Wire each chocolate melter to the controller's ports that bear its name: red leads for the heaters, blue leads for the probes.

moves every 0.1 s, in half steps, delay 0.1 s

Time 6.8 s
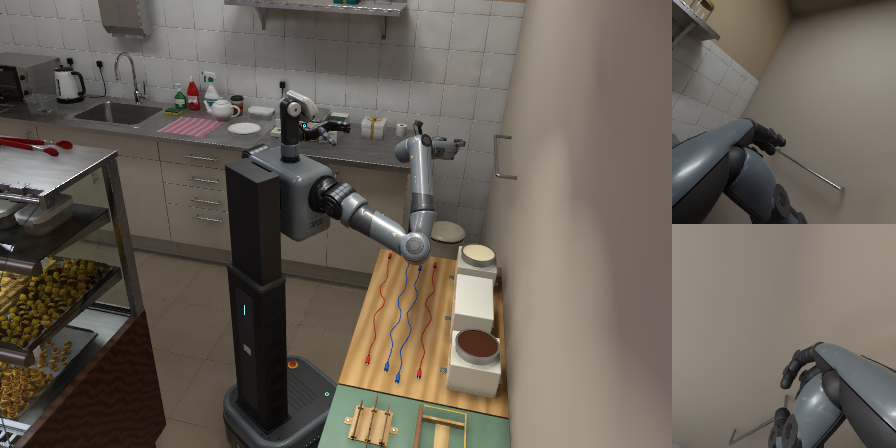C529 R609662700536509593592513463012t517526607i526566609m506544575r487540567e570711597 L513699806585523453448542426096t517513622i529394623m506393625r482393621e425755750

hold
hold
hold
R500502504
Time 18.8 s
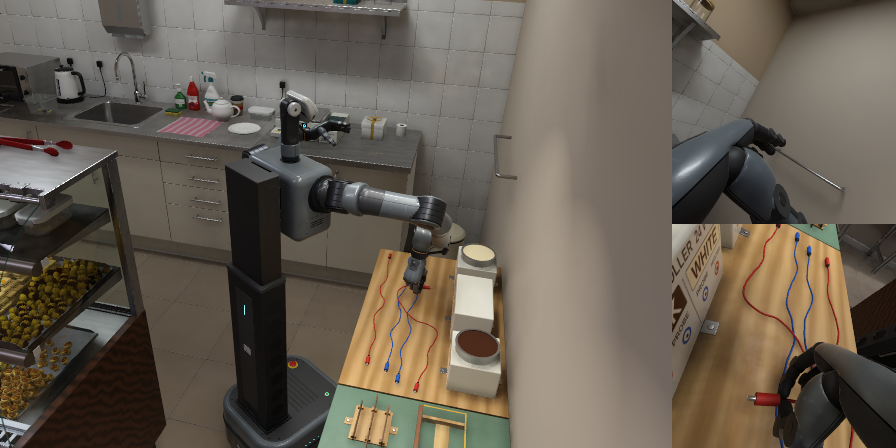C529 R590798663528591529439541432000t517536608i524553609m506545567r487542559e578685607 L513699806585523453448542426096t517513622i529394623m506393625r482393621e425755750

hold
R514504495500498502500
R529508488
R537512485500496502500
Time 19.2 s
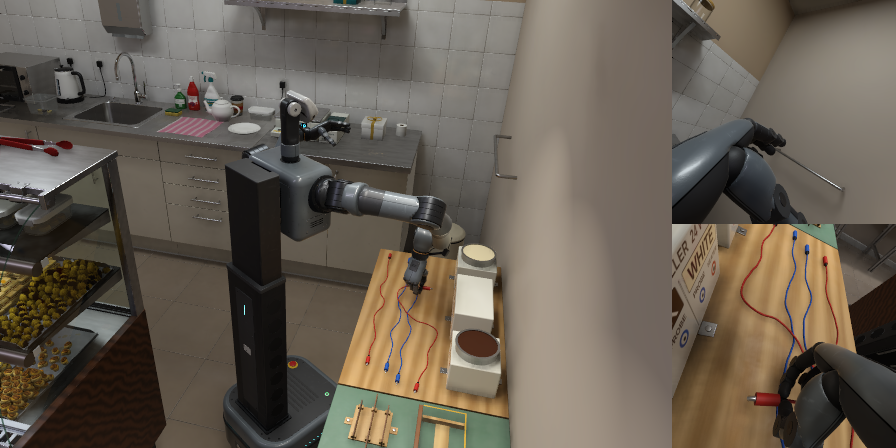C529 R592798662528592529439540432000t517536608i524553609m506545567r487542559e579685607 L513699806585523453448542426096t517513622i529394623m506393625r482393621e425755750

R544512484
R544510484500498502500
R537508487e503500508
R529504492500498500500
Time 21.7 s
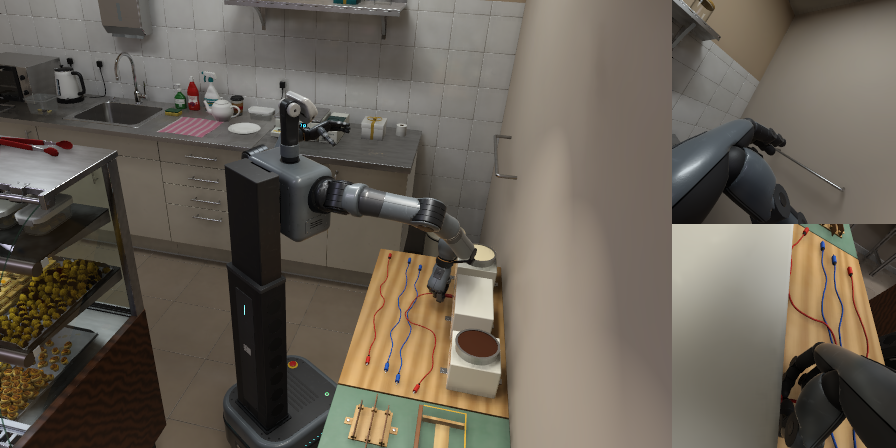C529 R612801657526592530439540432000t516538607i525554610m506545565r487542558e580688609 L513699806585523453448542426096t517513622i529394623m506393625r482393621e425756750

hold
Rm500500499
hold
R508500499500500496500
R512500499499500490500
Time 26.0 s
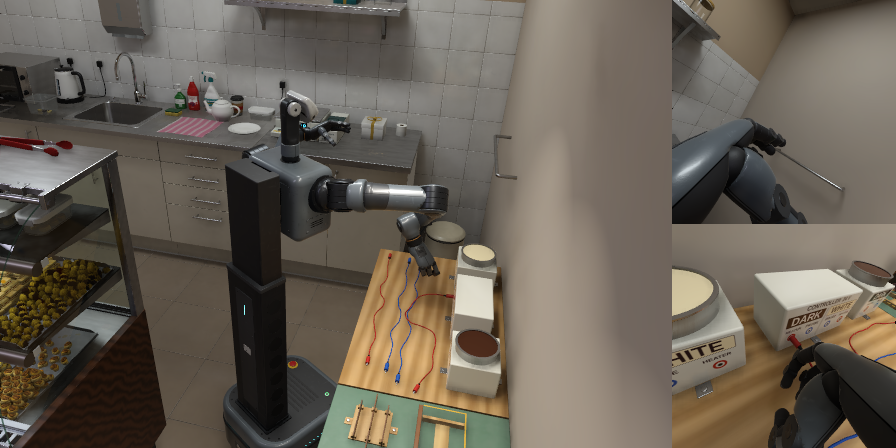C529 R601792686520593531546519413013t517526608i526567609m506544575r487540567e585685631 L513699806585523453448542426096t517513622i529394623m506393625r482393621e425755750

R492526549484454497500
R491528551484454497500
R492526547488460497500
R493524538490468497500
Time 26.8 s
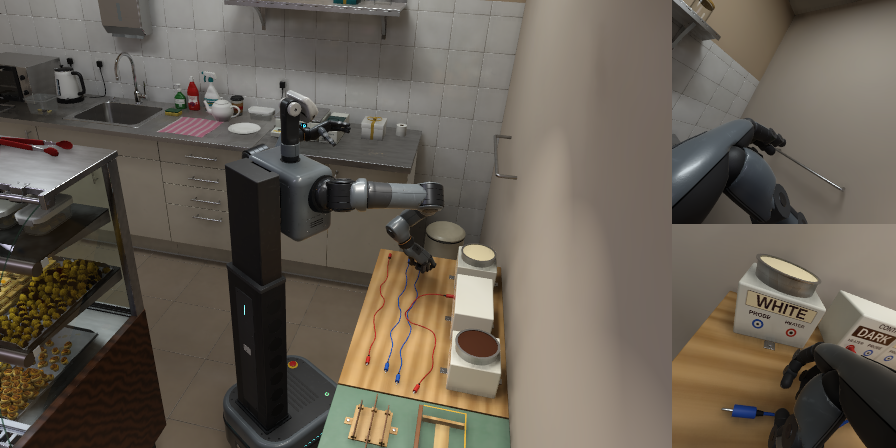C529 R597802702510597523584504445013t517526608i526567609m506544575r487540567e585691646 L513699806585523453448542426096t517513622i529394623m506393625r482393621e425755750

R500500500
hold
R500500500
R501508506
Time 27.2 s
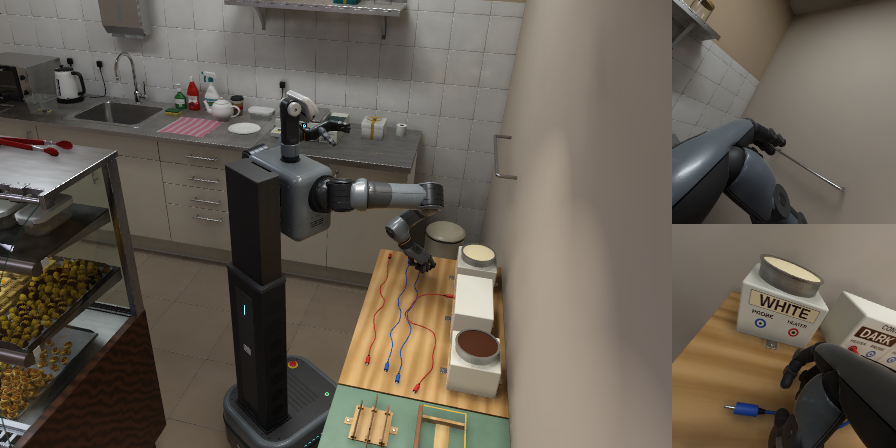C529 R597802702510597523584504446013t517526608i526567609m506544575r487540567e585691646 L513699806585523453448542426096t517513622i529394623m506393625r482393621e425755750

R501516512t500503500i500497500
R501524514t500505500i499495500
R501530512
R501528508i500495500
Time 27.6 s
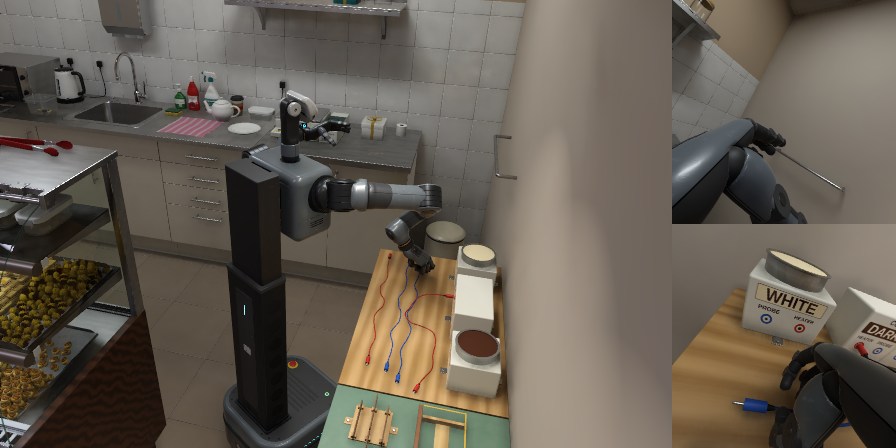C529 R597807705510597523584504446007t517530608i525563609m506544575r487540567e585695650 L513699806585523453448542426096t517513622i529394623m506393625r482393621e425755750

R500522504i500496500
R500516500t500501500
R500512502t500502500
R502508502t500502500
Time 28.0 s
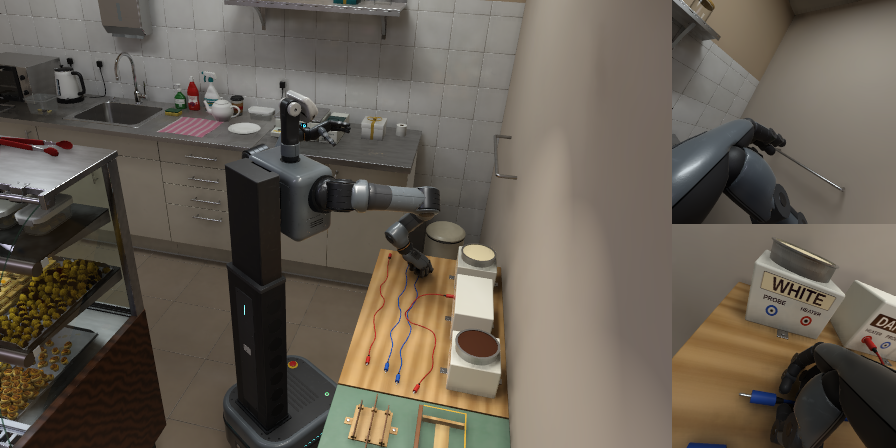C529 R597810705510597523584505446003t517532607i525559609m506544575r487540567e584698651 L513699806585523453448542426096t517513622i529394623m506393625r482393621e425755750

R504506504t500499500i500498499m500500499
R505506507t501501499i500496498m500500497r500501498
R503506506t501503499i500494498r500500497
Rt501504499m500500497
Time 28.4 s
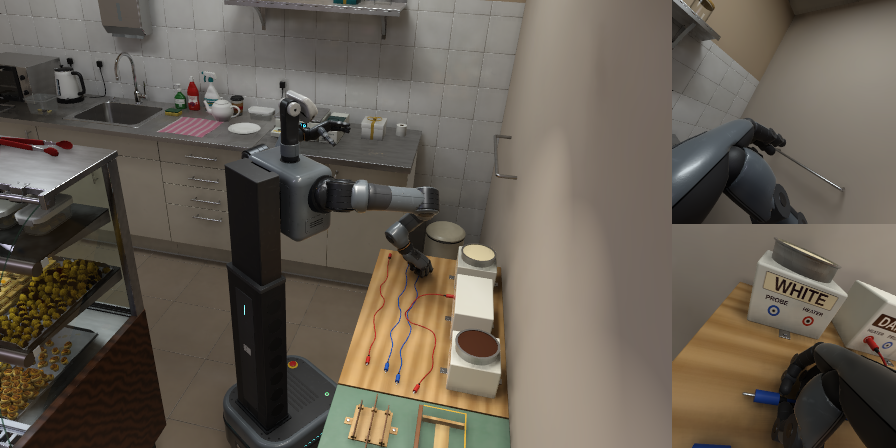C529 R598810706510597523584504446000t517533606i525556607m506544573r487540566e584698652 L513699806585523453448542426096t517513622i529394623m506393625r482393621e425755750

Ri500498499m500500497r500500497
R502504500t500501501i500499500m500500497r500500497
Rt500502500i500497499m500500497
Rt500503500m500500497r500500497
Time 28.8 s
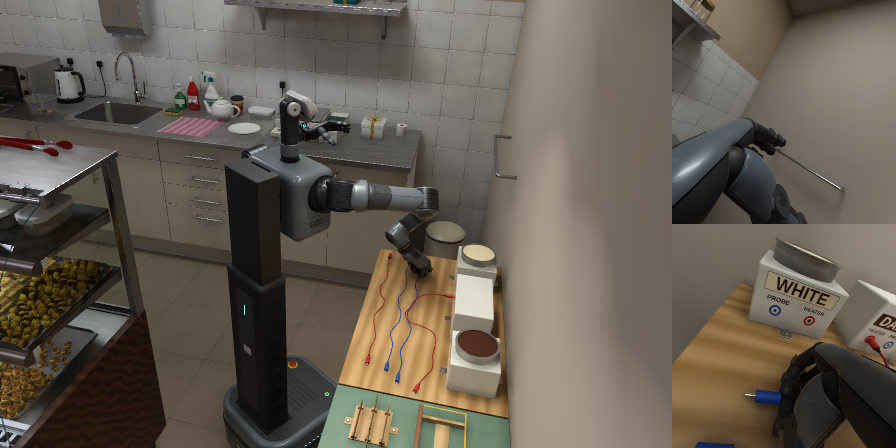C529 R598811707510597523584505446000t518535605i525554607m506544569r487540562e584699652 L513699806585523453448542426096t517513622i529394623m506393625r482393621e425755750

Ri500496499m500500497
R502504498498500500500t501504500m500500497r500500497
Rm500500497r500501497
Ri500496499
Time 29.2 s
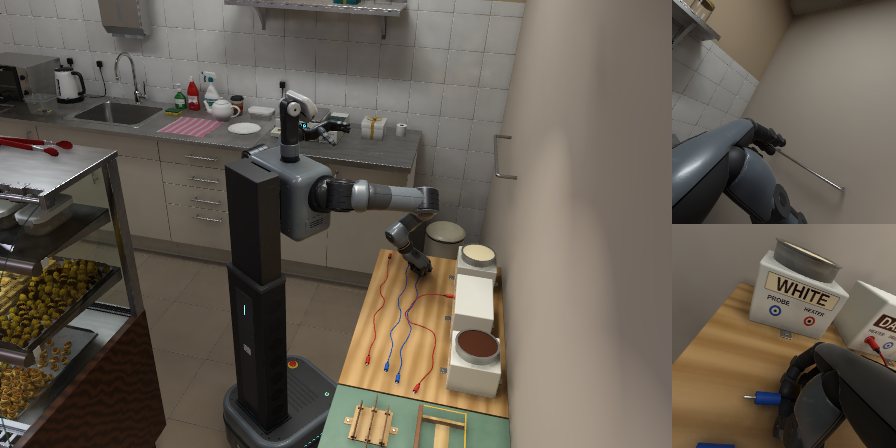C529 R598810707510597523584504446000t517536606i525553607m506544566r487541558e584698652 L513699806585523453448542426096t517513622i529394623m506393625r482393621e425755750

R502504498m500501498
R500496498t501504499r500501499
R501486494502504502500
R499472486504512502500
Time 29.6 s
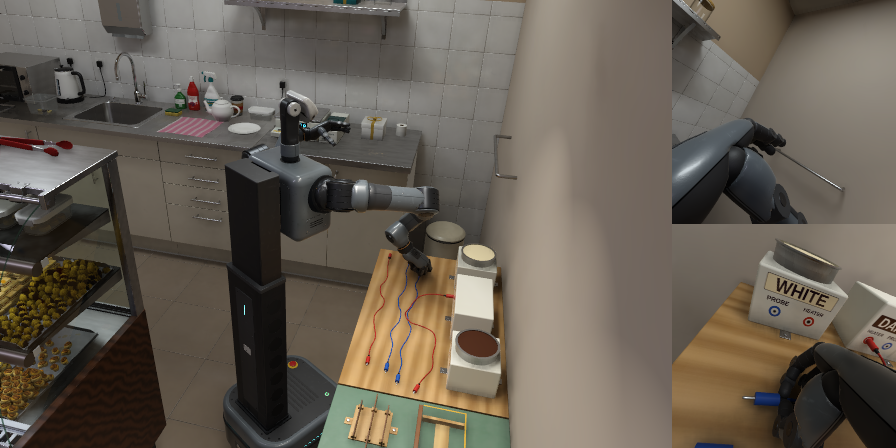C529 R598810707510597523584504445000t517536606i524553608m506545564r487542557e584698652 L513699806585523453448542426096t517513622i529394623m506393625r482393621e425755750

R494462475504520504500t500503500i500498499r500501500
R491464465505530507500t500502500m500500501r500500501
R490470457509538507500m500499502r500500502
R488478451511542507500t501503499i500497499
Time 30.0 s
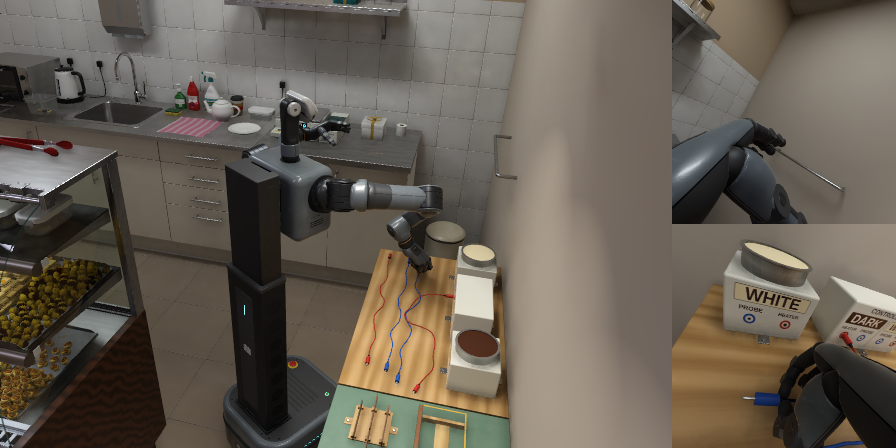C529 R596802701511596525572510431000t517536607i524553608m506545564r486542557e585694646 L513699806585523453448542426096t517513622i529394623m506393625r482393621e425755750

R488484449511544509500m500500501
R488486449509546509500m500500501e502484458
R488488449509546509500r500500501
R488490449511544509500m500500501
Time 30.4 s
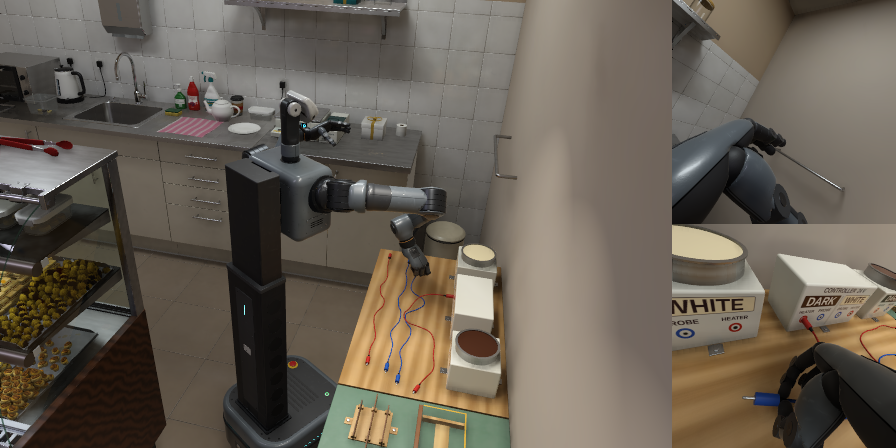C529 R594798689514595528543520412000t517536607i524553609m506544566r487542558e586691636 L513699806585523453448542426096t517513622i529394623m506393625r482393621e425755750

R489492447511544509500m500500501r500499501
R487492445511546509500
R489494445511546509500
R487498443511544509500
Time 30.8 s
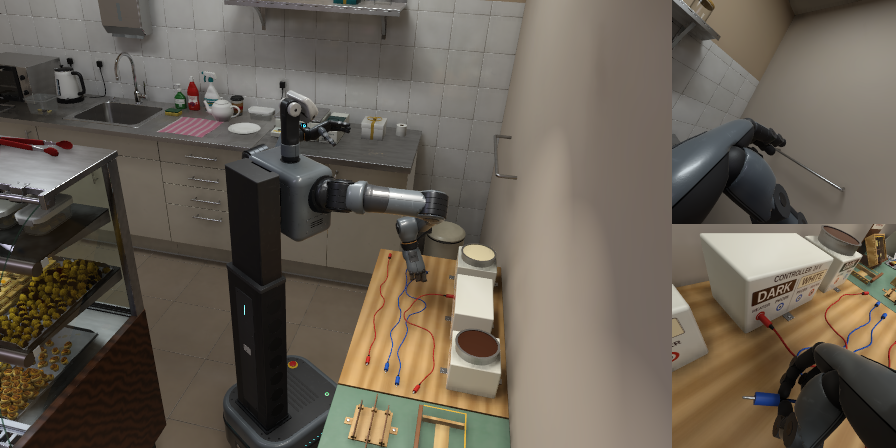C529 R591796678519593531509530405000t517536607i524553609m506544567r487541560e585688625 L513699806585523453448542426096t517513622i529394623m506393625r482393621e425755750

R487498443511544509500
R487500443511544511500
R489502441511546509500
R487504439509544509500
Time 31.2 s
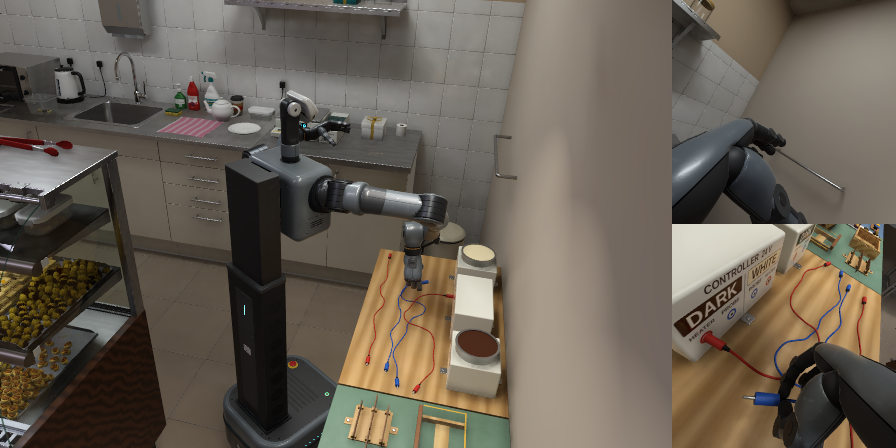C529 R589796665523592531474537411000t517536607i524553609m506544567r487541560e581685612 L513699806585523453448542426096t517513622i529394623m506393625r482393621e425755750

R487506441509544509500
R489506447509538509500
R492504457507530507500
R495502469506522505500
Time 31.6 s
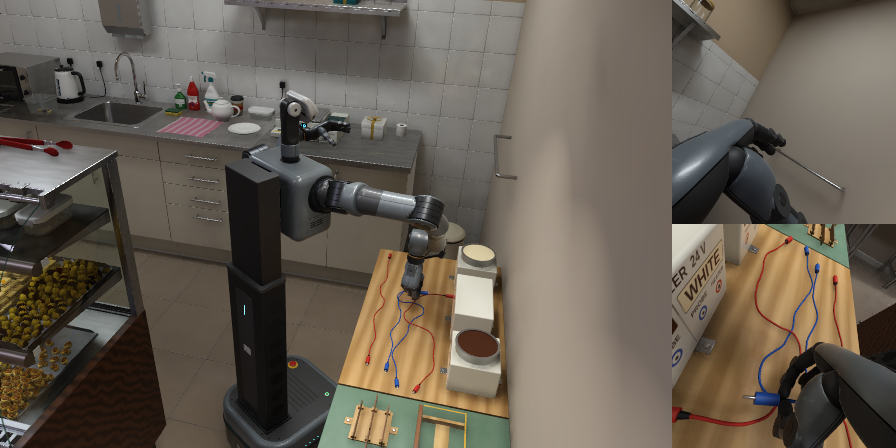C529 R586797652527592529444540427000t517536607i524553609m506544567r487541560e574681600 L513699806585523453448542426096t517513622i529394623m506393625r482393621e425755750

R496502480504516502500
R497502490
hold
hold
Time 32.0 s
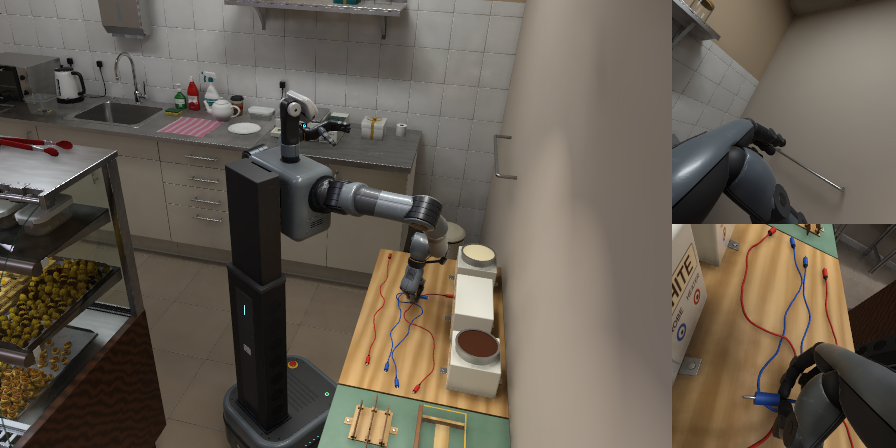C529 R586797649529591529439541432000t517536607i524553609m506544567r487541560e573680598 L513699806585523453448542426096t517513622i529394623m506393625r482393621e425755750

hold
R514504495500498500500
R529508490500494500500
R539512487500492500500
R545514486500492498500
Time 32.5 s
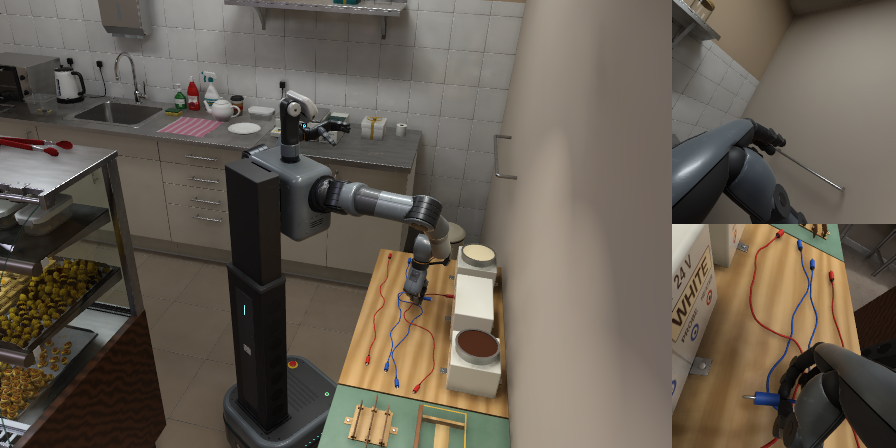C529 R590799648528591530441541430000t517536607i524553609m506544567r487541560e573681598 L513699806585523453448542426096t517513622i529394623m506393625r482393621e425755750

R545512486500492498500
R539508489500494498500
R531504493
R523500494
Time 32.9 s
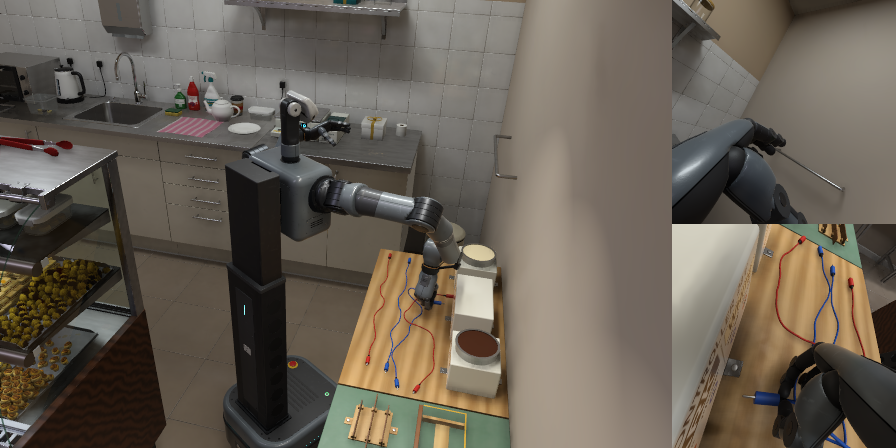C529 R599801645527591531445541428000t517536607i524553609m506544567r487541560e574682599 L513699806585523453448542426096t517513622i529394623m506393625r482393621e425755750

hold
R502500498
hold
R500500500
R502500500
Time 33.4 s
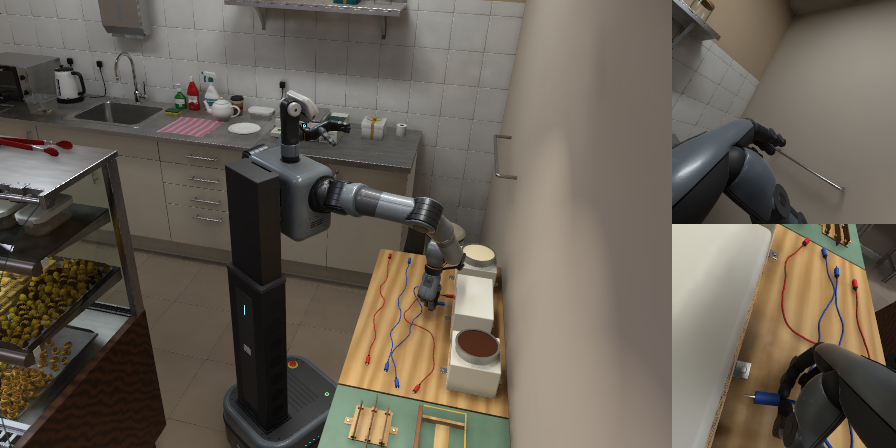C529 R601801645527591531445541428000t517536607i524553609m506544567r487541560e574683599 L513699806585523453448542426096t517513622i529394623m506393625r482393621e425755750

R510498501500500498500e503496506
R518498500500502498500
R516500497500502498500
R512500497
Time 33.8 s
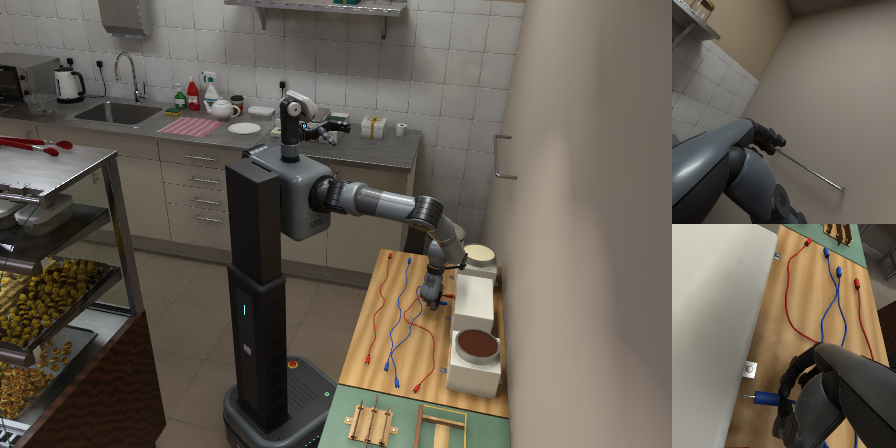C529 R604801644529591531444542428000t517536607i524553609m506544567r487541560e575682600 L513699806585523453448542426096t517513622i529394623m506393625r482393621e425755750

R510500497
R508500497
R510500499500502500500
R512498499
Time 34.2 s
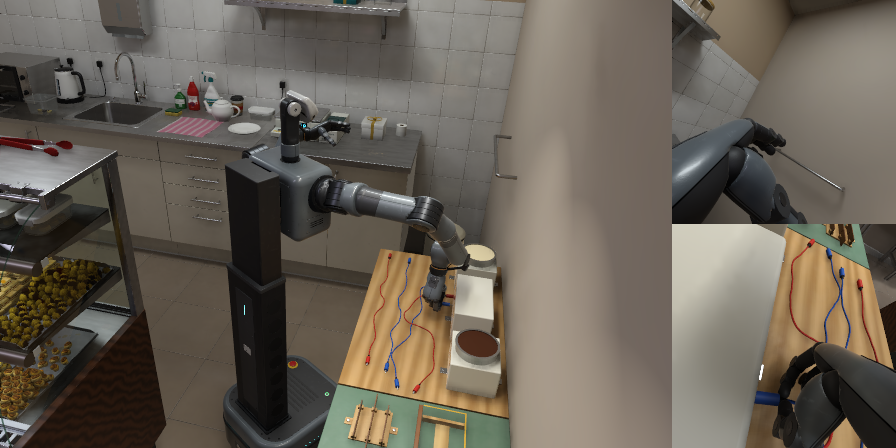C529 R606801644529591531444542429000t517536607i524553609m506544567r487541560e575683601 L513699806585523453448542426096t517513622i529394623m506393625r482393621e425755750

R514498499
R514500497500502500500t501504499i500496498
Ri499495497m500500499r500501499
R508500499t501505499m500500498r500501498
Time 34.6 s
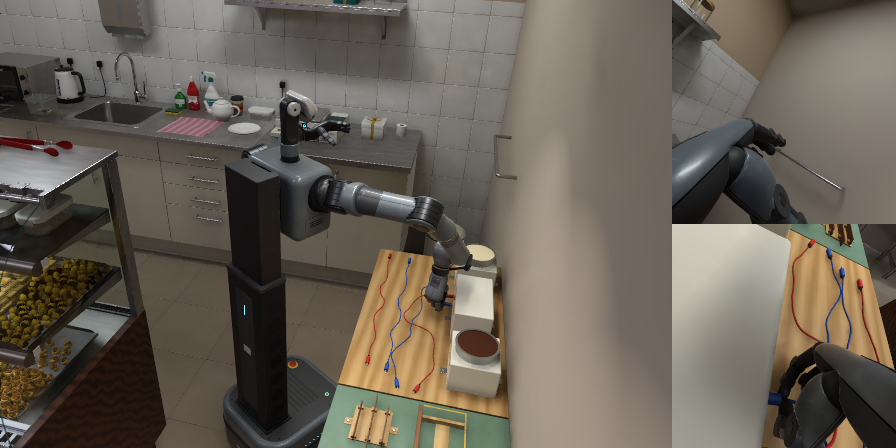C529 R608801644529591530443542429000t517537607i525554609m506544567r487541559e575683601 L513699806585523453448542426096t517513622i529394623m506393625r482393621e425755750

R506498499500500500500t502505498i500494496
Rt502506498i500493496m500501498r500501498
Rm500501498
R510500499499500492500
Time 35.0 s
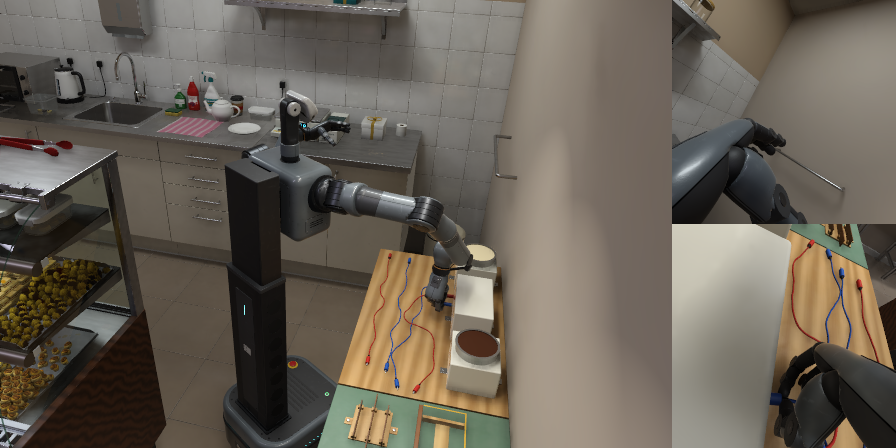C529 R608801644529591530443542429000t516537607i525554610m506545565r486543557e575683601 L513699806585523453448542426096t517513622i529394623m506393625r482393621e425755750

R516500497497500486500
R520500498496500482500
R522500498496500482500
R526500496496500482500
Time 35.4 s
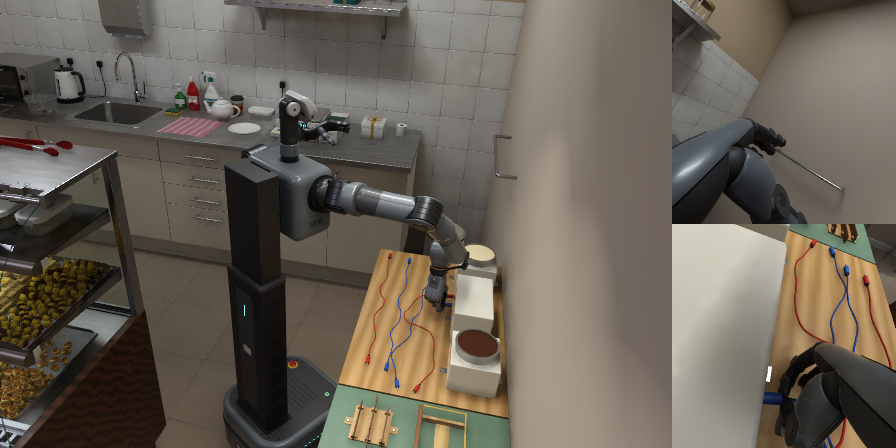C529 R610801643539588528448546428000t516538607i525555610m506545563r486543557e575683601 L513699806585522453448542426096t517513622i529394623m506393625r482393621e425755750

R524502496497500484500
R524500496
hold
hold
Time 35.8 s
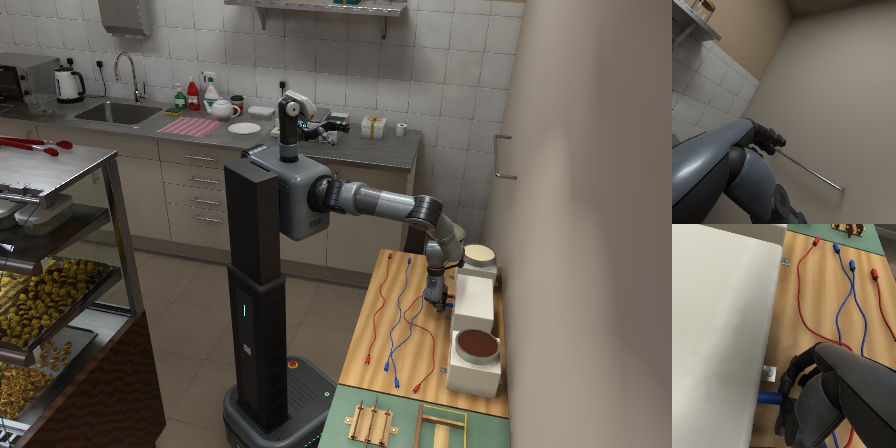C529 R610801643545585527451548428000t516538607i525555610m506545563r486543557e576683602 L512699807585522453448542426096t517513622i529394623m506393625r482393621e425755750

hold
R516500497
R508500499498498496500
R500500500
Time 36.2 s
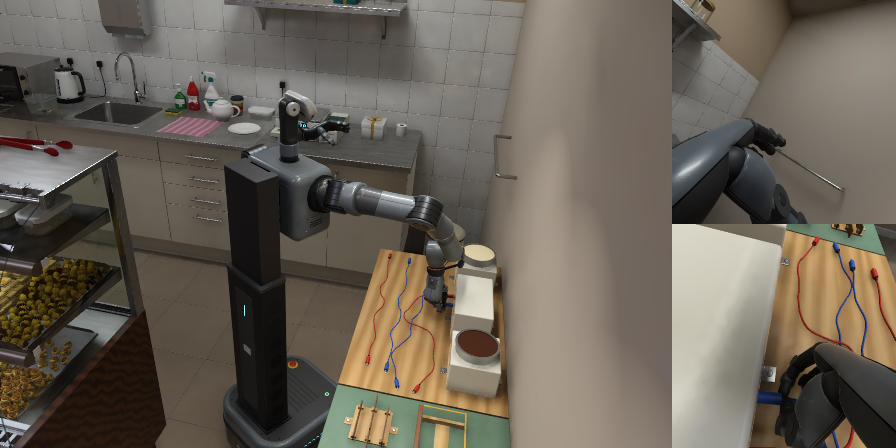C529 R610801643545585526451548428000t516538607i525555610m506545563r486543557e575683602 L513699807585522453448542426096t517513622i529394623m506393625r482393621e424755750

R496500502500496498500
R496500502
hold
hold
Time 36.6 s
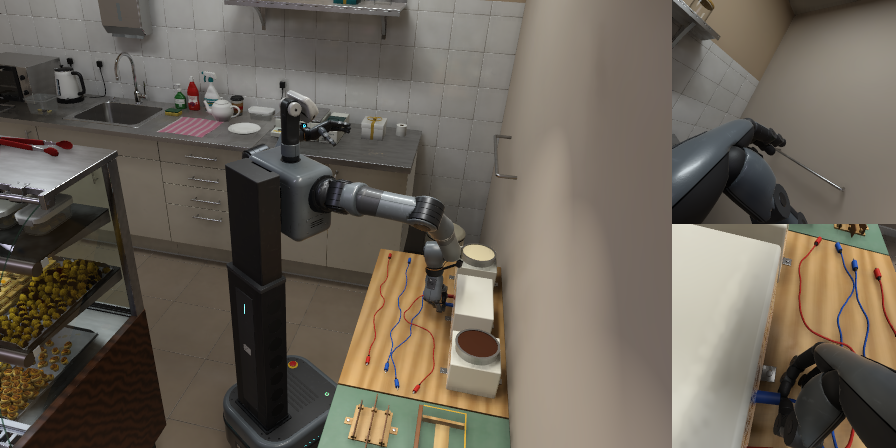C529 R610801643546585527453549427000t517538607i525555610m506545563r486543557e575682601 L514699806585523453448542426096t517513622i529394623m506393625r482393621e425755750

hold
R498500500
R500500500t501501499i500496497m500499502r500499502
Rt500494500i500505498m500498507r500499505
R500498500t500489501i501511499m500500508r500497507
R500494500t500489501i501512499m500501507r500498507
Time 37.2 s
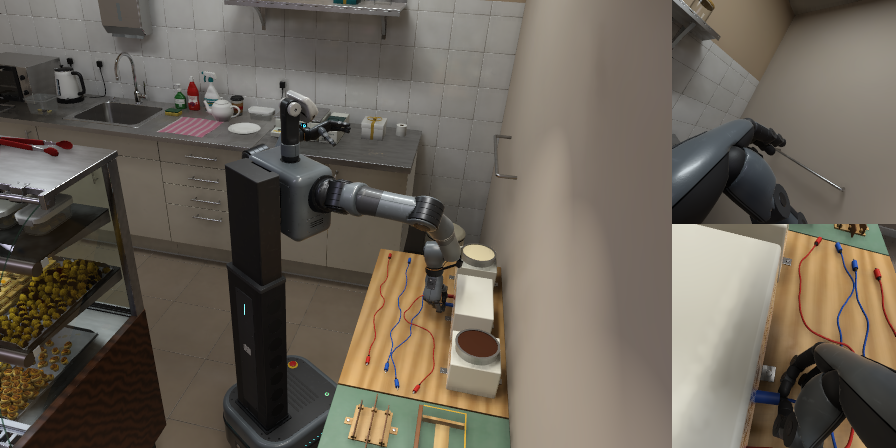C529 R610801643546585527453549427000t517535607i525556609m506543567r487542560e575683601 L513699806585523453448542426096t517513622i529394623m506393625r482393621e425755750

R498488500m500500506r500499505
R490476503t500497500i500503500r500500503
R479466508498498500500
R472462526494486499500
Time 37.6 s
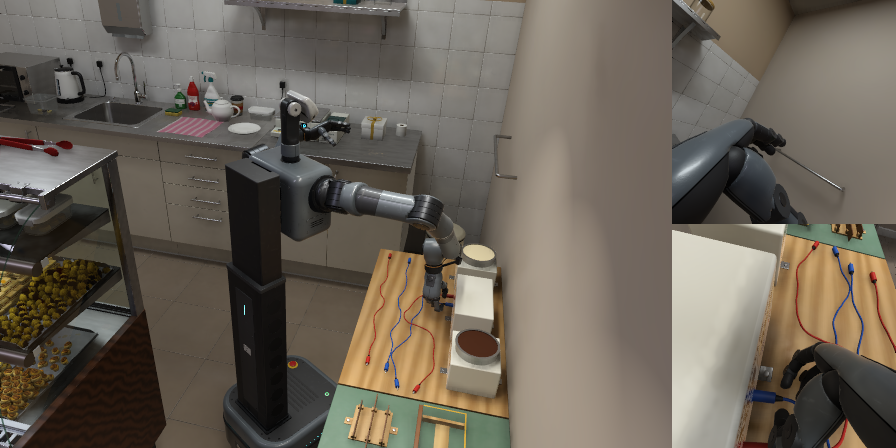C529 R608797644546585527453549426013t517526608i526567609m506544575r487540566e574681600 L513699806585523453448542426096t517513622i529394623m506393625r482393621e424755750

R470462544490472499500
R473472560488462497500
R476484566486456497500
R482490569484456497500e528510549
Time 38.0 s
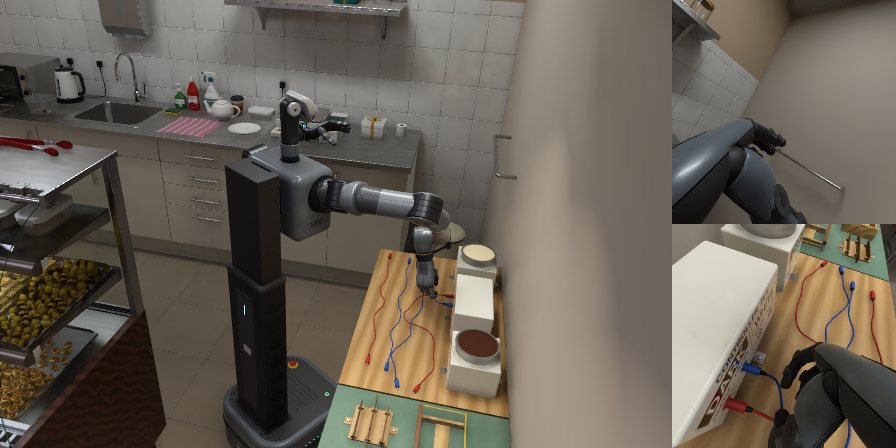C529 R602790654540586531472544414013t517526608i526567609m506543575r487540566e575679601 L513699806585523453448542426096t517513622i529394623m506393625r482393621e425755750

R484494569484456497500
R484496567484454497500
R484498567484454497500
R486502569484454497500
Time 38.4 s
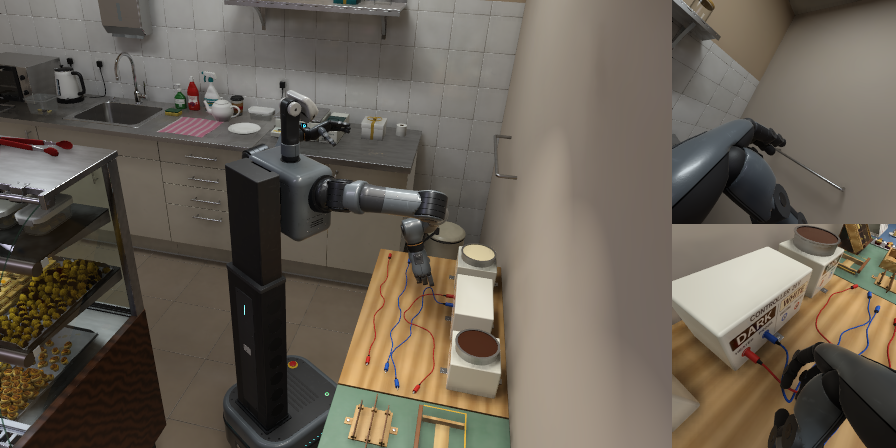C529 R597789671530590533510532406013t517526608i526567609m506543575r487540566e582683615 L513699806585523453448542426096t517513622i529394623m506393625r482393621e424755750

R486506571484454495500
R484510573484454495500
R484512573484456497500
R483516575486454497500
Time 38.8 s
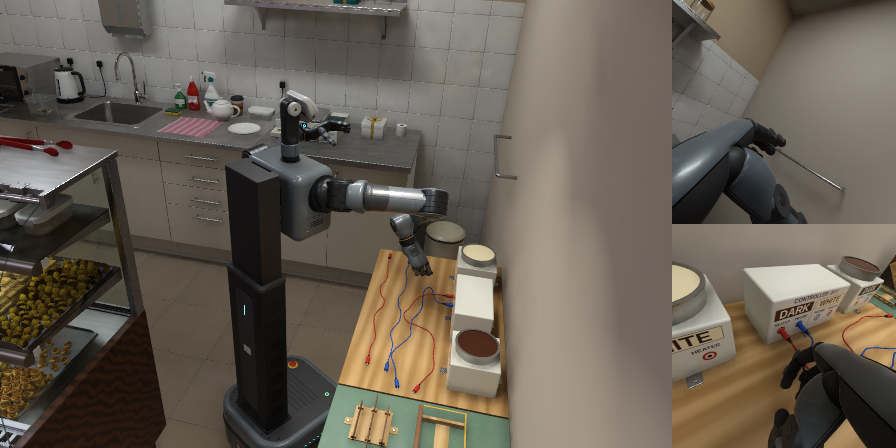C529 R594791685522592532539521411013t517526608i526567609m506543575r487540566e585686626 L513699806585523453448542426096t517513622i529394623m506393625r482393621e424755750

R483522577486454497500e505516577
R483526581484454497500
R483528583484456497500
R486526571488462497500
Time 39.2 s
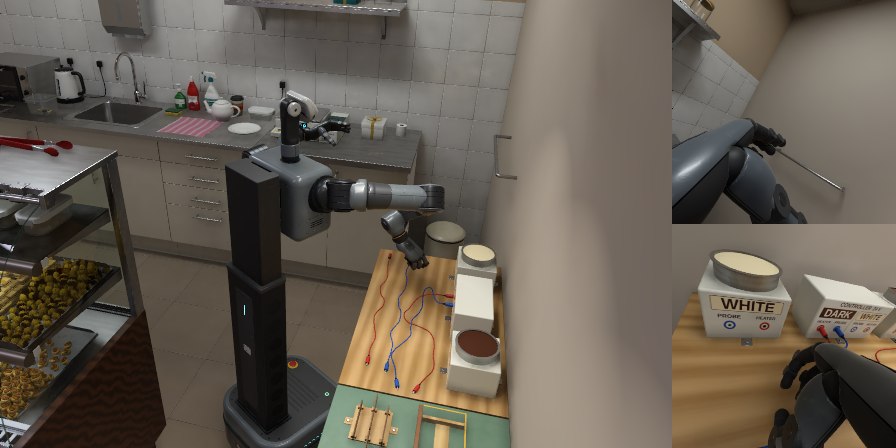C529 R590796702514595527569510428013t517526608i526567609m506543575r487540566e586691643 L513699806585523453448542426096t517513622i529394623m506393625r482393621e425755750

R487524557490468497500
R491518539494476497500
R494512526496484498500
R497506514
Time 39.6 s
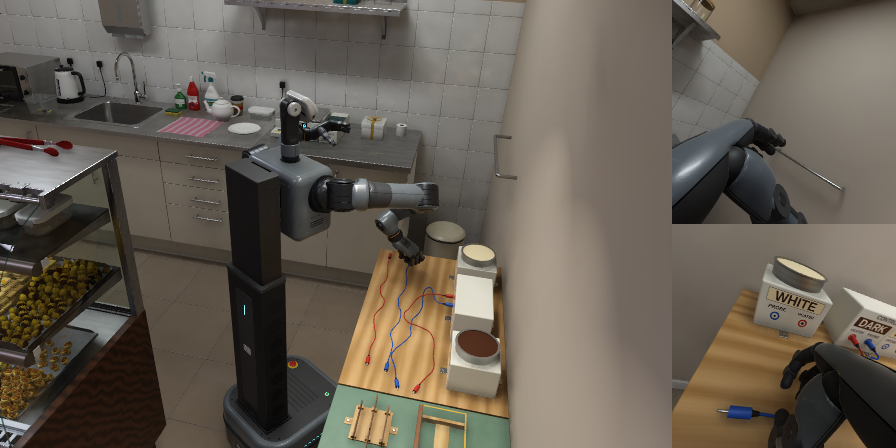C529 R587801713510597523583505444013t517526608i526567609m506543575r487540566e584695655 L513699806585523453448542426096t517513622i529394623m506393625r482393621e424755750

hold
hold
hold
hold
R502508504500500502500
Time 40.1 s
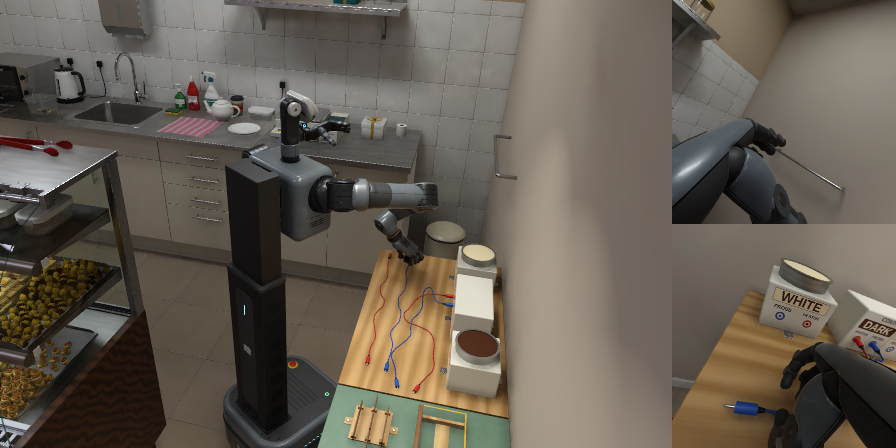C529 R587802715510597523584504446013t517526608i526567609m506543575r487540566e583696657 L513699806585523453448542426096t517513622i529394623m506393625r482393621e425755750

R503516510500498502500t500503500i500497500
R503524514t500505500i500495500
R505528512
R501528508i500495500
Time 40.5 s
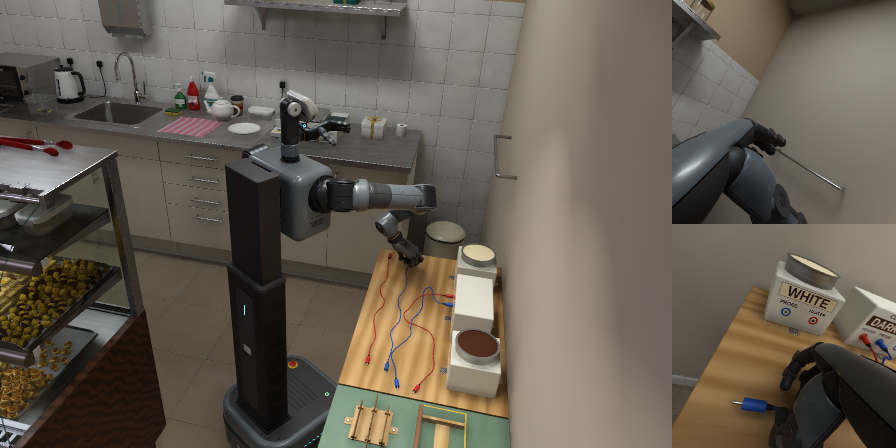C529 R588807717509597522584505446007t517529608i525563609m506543575r487540566e582700659 L513699806585523453448542426096t517513622i529394623m506393625r482393621e425755750

R502524504t500502500
R500516502
R500510502t500502500i500499500
R502508502t500502500
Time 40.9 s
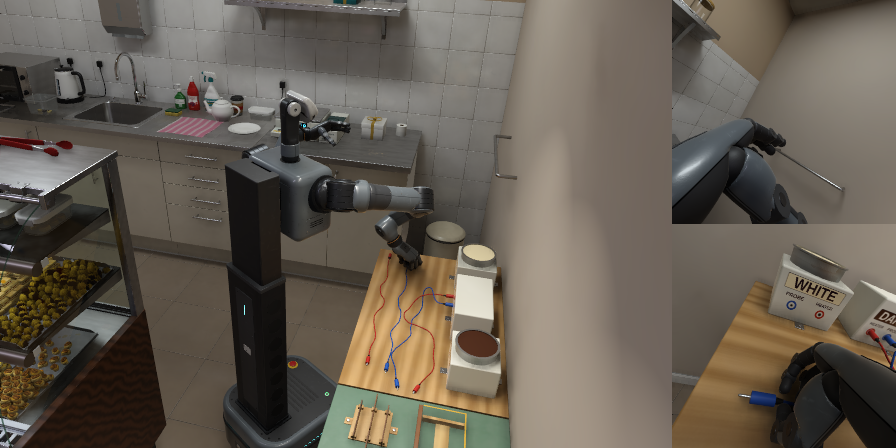C529 R588810718509597523584505446003t517532607i525559609m506543575r487540566e581702661 L513699806585523453448542426096t517513622i529394623m506393625r482393621e425755750

R502508504t500499500i500498499
R503508506t501501499i500496498m500500498r500500498
R503506506t501503499i500494498m500500497r500500497
hold
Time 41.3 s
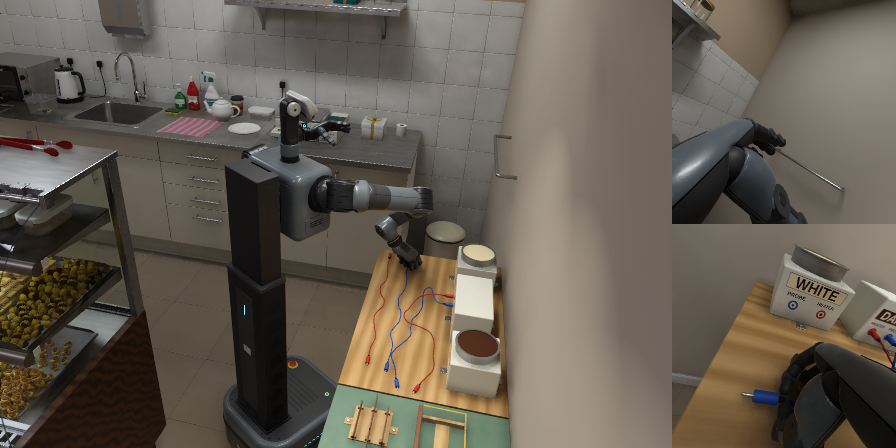C529 R588811719509597523584505446000t518534605i525556607m506544573r487540565e581703661 L513699806585523453448542426096t517513622i529394623m506393625r482393621e425755750

R500504502t500503500i499496499m500500497r500500497
Rt500503500m500500497r500500497
Rt500503500i500497499m500500497
Rm500500497r500500497
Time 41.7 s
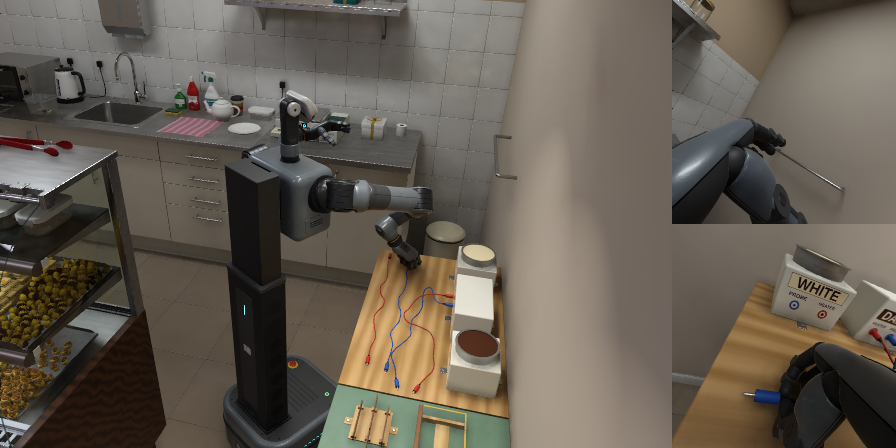C529 R588811719509597523584505446000t518536605i525554607m506544570r487540561e581703661 L513699806585523453448542426096t517513622i529394623m506393625r482393621e425755750

Rt501503500i500496499m500500497
Rm500500497r500501497
R502500498t501504500m500500497
R502492498m500500497r500501498
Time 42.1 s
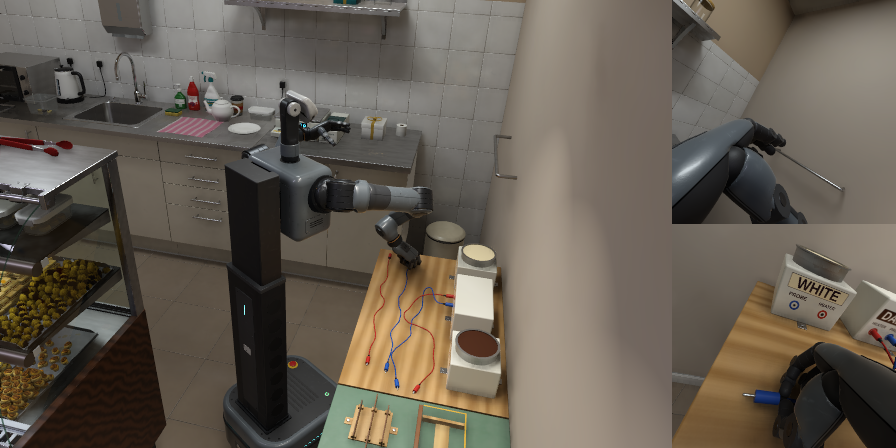C529 R588810719509597523584505446000t518536606i525553607m506544566r487541558e581703661 L513699806585523453448542426096t517513622i529394623m506393625r482393621e425755750

R502478498502506502500i500496498r500501498
R504464498504516502500t500503499i500497499m500501498r500501499
R504462498506526505500t500501500i500498500m500501500r500501500
R506466497509534507500m500501502r500500502
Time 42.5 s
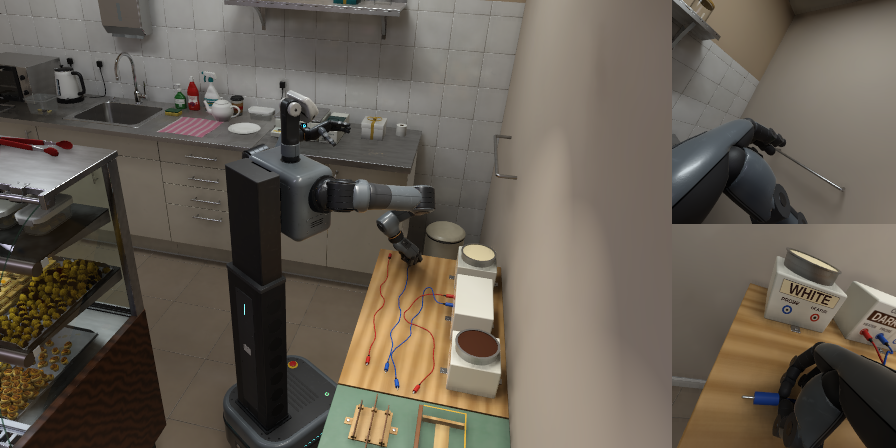C529 R589805719510597524579507440000t517536607i525553608m506544564r487542557e582700660 L513699806585523453448542426096t517513622i529394623m506393625r482393621e425755750

R508474495509540509500m500500503
R510480495509544509500t501502499r500499502
R510486497511546509500
R510486495511546509500t501503499i500497499
